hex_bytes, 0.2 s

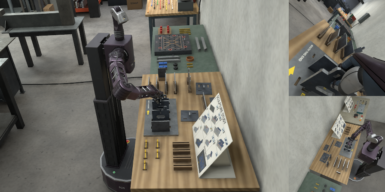R 11 1137 1615, 15 98 9, 23 -12 96, 0, tips 10 33 104, 21 43 105, 5 46 106, -8 33 51, -17 32 46. Base. Camera 1246, -4 56 83, 100 7 0

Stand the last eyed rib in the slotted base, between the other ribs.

8087F781280280A821FFF800800800800800800800800800800800800800800800800800800
